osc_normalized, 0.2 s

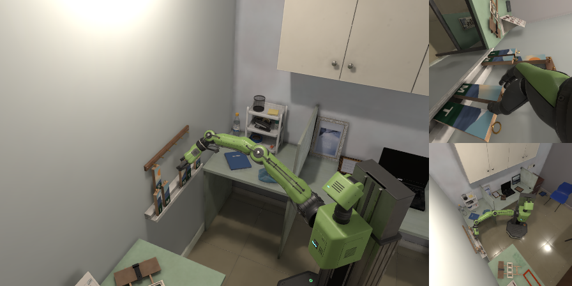R 533 -700 909, 46 -50 -74, 72 69 -3, 54, tips 25 20 125, 21 89 125, 4 89 125, -10 38 59. Base. Camera 874 722 2050, -28 -77 -57, -94 34 1

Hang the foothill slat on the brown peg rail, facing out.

[0.016, -0.015, -0.027, -0.023, -0.006, -0.021, -0.13, 0.000, 0.000, 0.000, 0.000, 0.000, 0.000, 0.000, 0.000, 0.000, 0.000, 0.000, 0.000, 0.000, 0.000, 0.000]
